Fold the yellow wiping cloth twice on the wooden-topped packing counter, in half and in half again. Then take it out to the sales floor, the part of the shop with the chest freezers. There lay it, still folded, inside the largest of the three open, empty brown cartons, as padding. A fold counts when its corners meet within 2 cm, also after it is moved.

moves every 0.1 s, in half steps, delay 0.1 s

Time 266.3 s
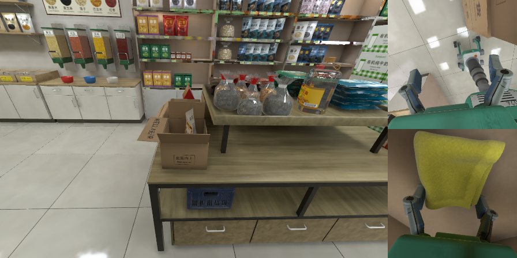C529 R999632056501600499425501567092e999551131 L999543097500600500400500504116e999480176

R501500502500498500507
R503500501500498500518
R504502500497500499500
R505500497497500499517
R503492498
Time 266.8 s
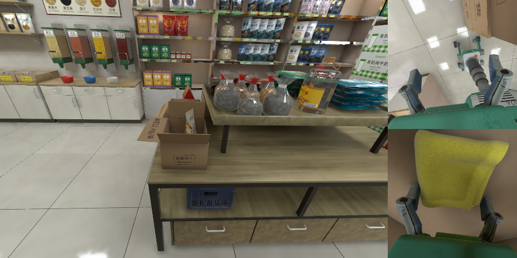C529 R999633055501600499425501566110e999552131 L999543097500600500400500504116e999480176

R504484500
R503476501
R501470502
R499460503
R499452503
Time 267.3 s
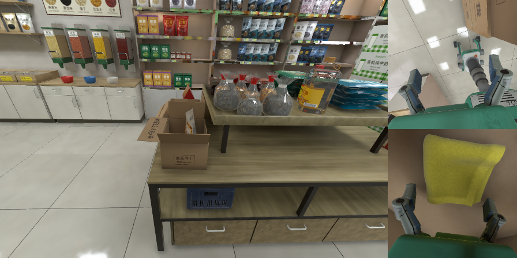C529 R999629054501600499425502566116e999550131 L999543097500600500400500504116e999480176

R498454501e510482501
R500464500
R501480502
hold
hold
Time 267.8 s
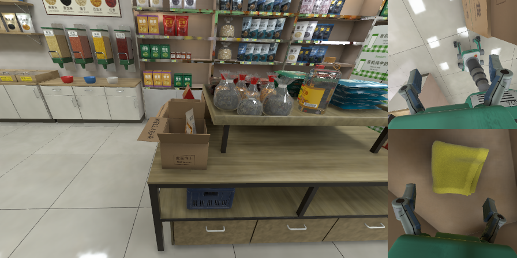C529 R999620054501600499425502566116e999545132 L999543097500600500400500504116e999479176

R500474504
R502448508
R502420511
R501404513
R501398513
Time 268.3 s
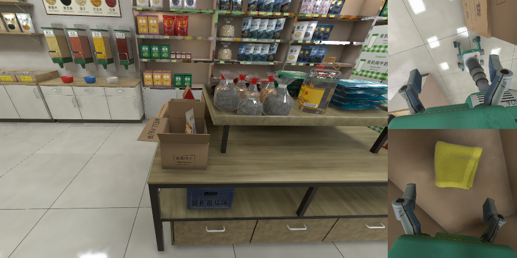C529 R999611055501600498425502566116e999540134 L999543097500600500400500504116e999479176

R501398513
R502398515
R501398518
R502400524e512456516
R501400530
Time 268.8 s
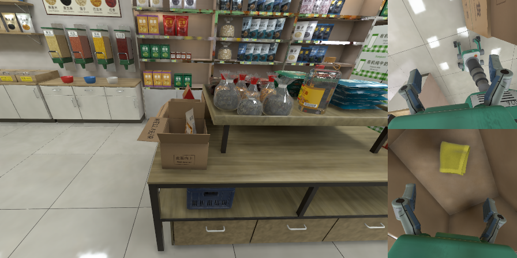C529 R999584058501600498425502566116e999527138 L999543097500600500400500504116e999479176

R499402538
R498408545
R497414555502496499500
R496420565503494501500
R495428575501490502500
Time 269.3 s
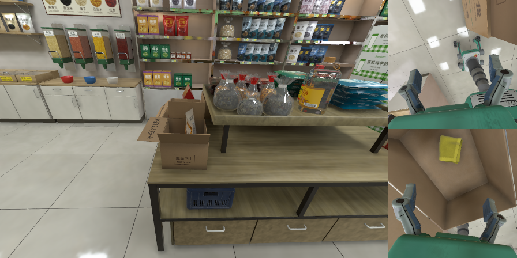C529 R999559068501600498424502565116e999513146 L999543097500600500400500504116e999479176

R497436578501488502500
R496448569503490501500
R497462550503494501500
R499480526
hold
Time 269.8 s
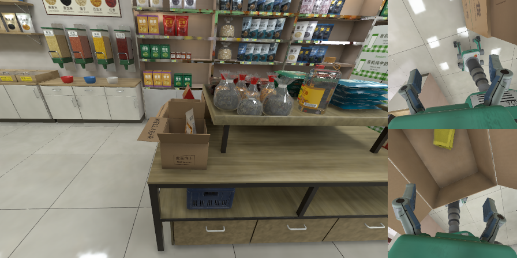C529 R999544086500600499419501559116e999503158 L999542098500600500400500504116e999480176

R502498503
hold
hold
hold
hold
